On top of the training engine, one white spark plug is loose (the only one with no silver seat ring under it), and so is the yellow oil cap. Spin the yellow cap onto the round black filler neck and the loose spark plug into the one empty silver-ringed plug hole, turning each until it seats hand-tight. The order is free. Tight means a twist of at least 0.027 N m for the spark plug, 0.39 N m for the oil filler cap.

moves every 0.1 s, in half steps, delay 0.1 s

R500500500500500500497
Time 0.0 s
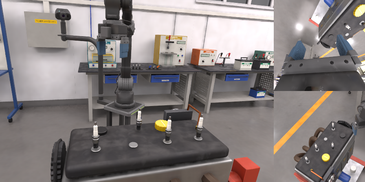C518 R478521431500600500586500449094

R506506494500490500500
R515514481500472500479
R530528464500446500500
R543540447500422500460
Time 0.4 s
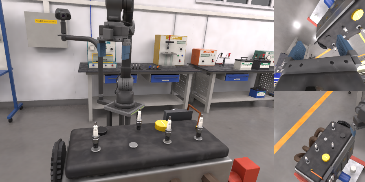C518 R481524427500600500595500469087

R550550437500406500500
R552554435500402500470
R552556435500400500500
R552558435500400500500
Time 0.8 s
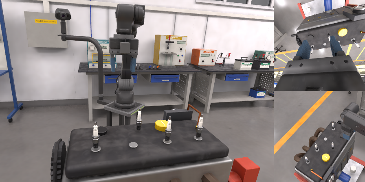C518 R492535413500600500592500539051

R550560437500400498500
R549562441500400498500
R545562447498412500500
R537560454498432500500
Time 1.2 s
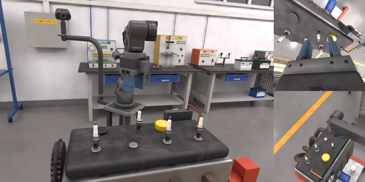C518 R502548400500600500544500590048

R524550467500458500500
R513536483
R506520494
hold
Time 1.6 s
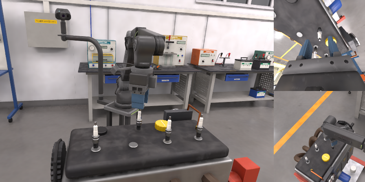C518 R506557395500600500527500596048

R500502500
hold
hold
R500510502
R498526504500500500483
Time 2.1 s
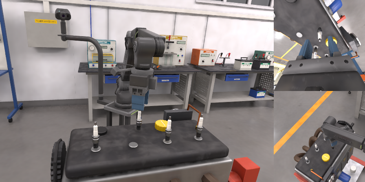C518 R506558395500600500527500596048

R498544502
R500560500
R500558500
R500540502
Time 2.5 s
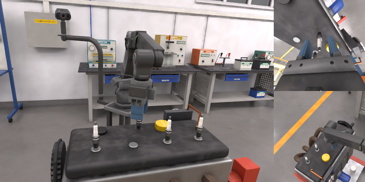C518 R506569396500600500527500596040

R500522500
R500508500
hold
R500498500500500500481
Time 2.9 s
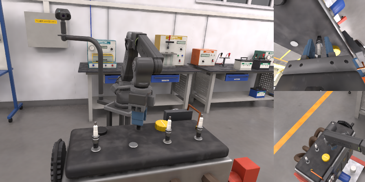C518 R506572396500600500527500596031

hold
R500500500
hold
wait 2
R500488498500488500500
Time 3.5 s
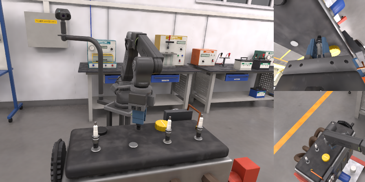C518 R506571396500600500527500596017

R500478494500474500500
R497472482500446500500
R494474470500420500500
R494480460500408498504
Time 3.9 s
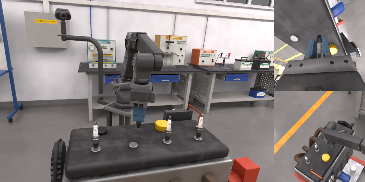C518 R505567393500600500498500600019

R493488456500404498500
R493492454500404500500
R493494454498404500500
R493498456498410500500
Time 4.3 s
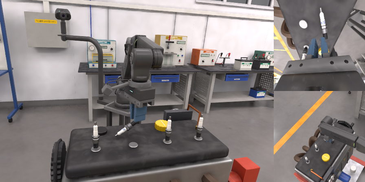C518 R504564384500600500434500575012

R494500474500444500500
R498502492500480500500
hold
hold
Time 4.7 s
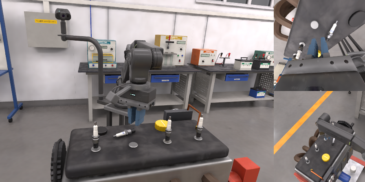C518 R503564379500600500412500548012

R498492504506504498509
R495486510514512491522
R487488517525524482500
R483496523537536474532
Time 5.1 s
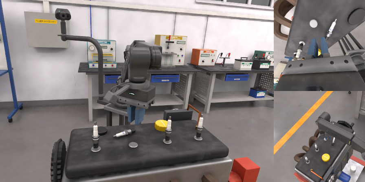C518 R502562381505600507416501554016

R484504527540540468500
R487508525538540466500
R489512521534536466500
R493514514526532468500
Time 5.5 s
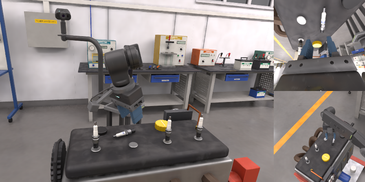C518 R499563386533590528435500576044

R495516510515520479500
R496518506508508492500
R498512502
hold
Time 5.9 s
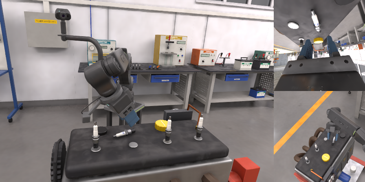C518 R498567388548582532445500583044

hold
R500508500500500500497
R498518500
R498526500
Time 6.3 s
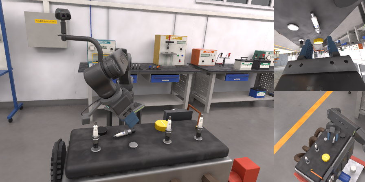C518 R498568388548582532444500583044

R498532500500498500495
R500532500
R500530500
R500520500
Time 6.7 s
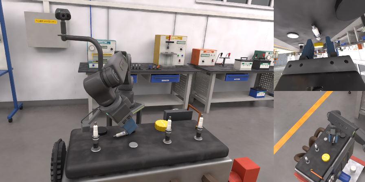C518 R498574388548582533444500583036

R500512500
R500506500
hold
hold
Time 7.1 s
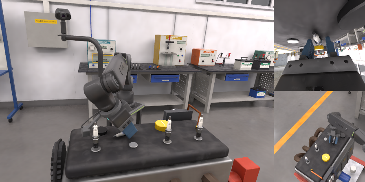C518 R498577388548582533444500583036

R500500500498500500478
hold
hold
hold
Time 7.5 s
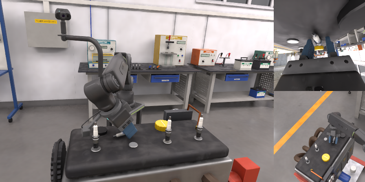C518 R498577388547582532444500583028

hold
hold
hold
R500500500502500500494
hold
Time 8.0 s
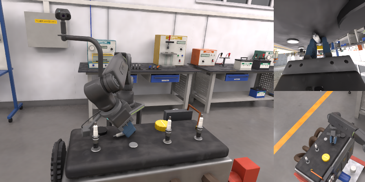C518 R498577388547582532444500583020

hold
hold
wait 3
R500484500496500504500
R500468500491500513500
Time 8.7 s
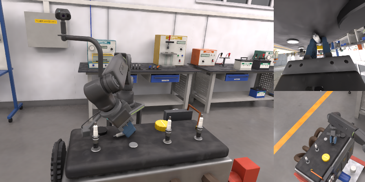C518 R498576388547583532444500583020

R498464500478496529500
R498472500465492548500
R502476504457492559500
R506478508455492561500
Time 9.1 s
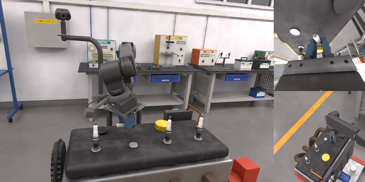C518 R498569388517598513440500580020

R509482510455492559500
R511488511453492559500
R513492513451492557500
R515494515451492557500
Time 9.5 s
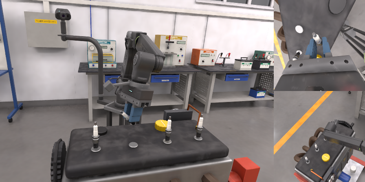C518 R500567391474594479436500577020

R517496513451492555500
R519500513453490553500
R521506517459492545500
R523514517468494532500
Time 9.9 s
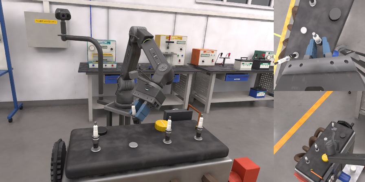C518 R504567394445566449431499573020

R517522513481496517500
R509526510
R504516504
hold
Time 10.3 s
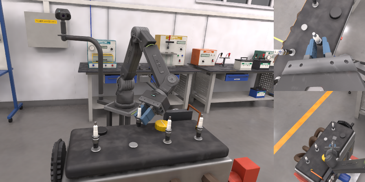C518 R506571396442557443430500571020

R500500500
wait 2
R500504500
R500508500
R500512500
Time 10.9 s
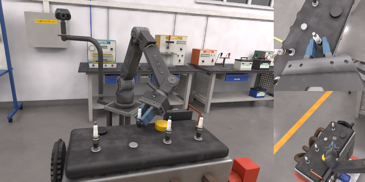C518 R507572396442558443430500572020

R500512500
R500508500
R500504500500500500528
R500506500
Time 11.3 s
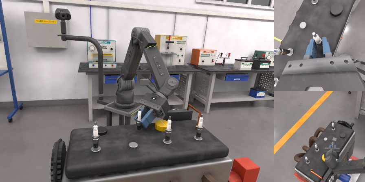C518 R507574396441557443430500572020

hold
hold
hold
hold
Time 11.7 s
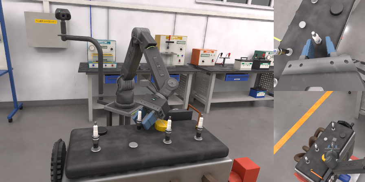C518 R507574396442558443430500572045

R500498500
hold
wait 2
R498480498
R496464496504498496500
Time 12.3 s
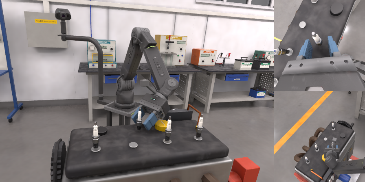C518 R506574396442558443430500571048

R496462496521486483500
R500470496538474470500
R502470498544470463500
R504470500548468467500
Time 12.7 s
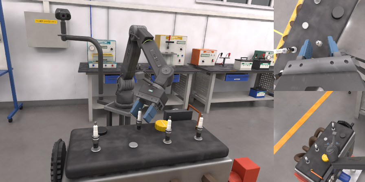C518 R506566395459576449422499562048

R504470500550468469500
R502470502552468471500
R502468504556464473500
R500468506561464474500
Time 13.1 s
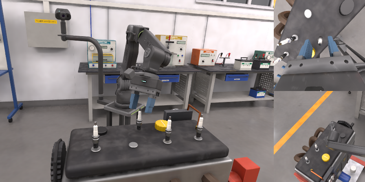C518 R506559395488596475409499542048

R498482502543474483500
R496502498520488493500
hold
R500506500502500500500
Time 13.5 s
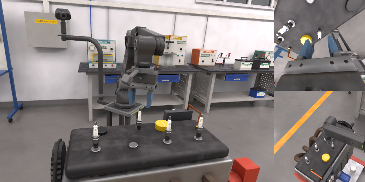C518 R506557395500600500404500527048

hold
hold
R500516500
R502534500500500500484
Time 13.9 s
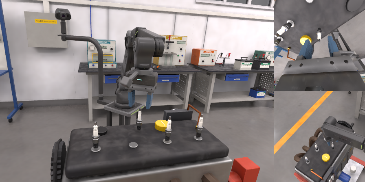C518 R506557395500600500404500527048

R502554502
R502562500
R500552500
R500534500
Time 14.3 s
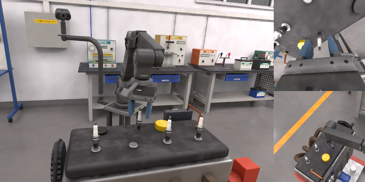C518 R506569395500600500404500527039

R500516500
hold
hold
R500500500500500500480
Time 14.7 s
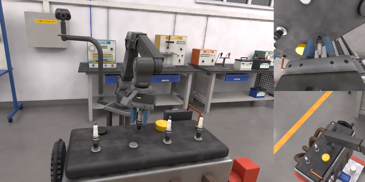C518 R506572395500600500404500527032

hold
hold
hold
hold
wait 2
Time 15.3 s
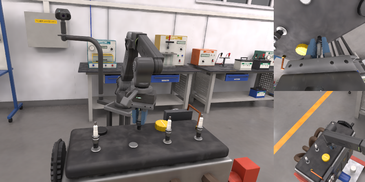C518 R506572395500600500404500527017

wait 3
R498482494500496500500
R497466480500492500500
R491464446500482500500
R485472417500476500500
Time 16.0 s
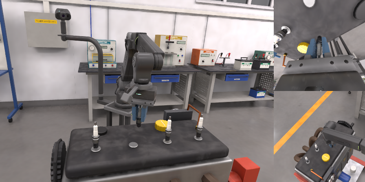C518 R505566390500600500402500520017

R485486415500476500500
R488498425500478500500
R490506440498484500500
R492510458498490500500
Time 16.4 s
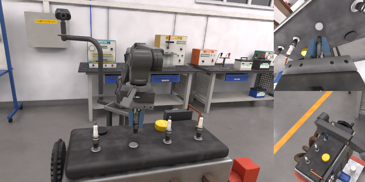C518 R503565374500600500400500505017

R495508476
hold
hold
hold
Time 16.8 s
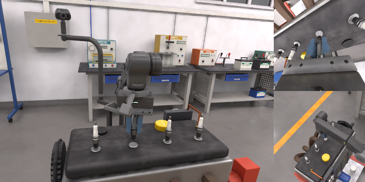C518 R502566371500600500400500503017

R502508500
R500514500
R500514500
R500510500500504500500
R500508500500528500500
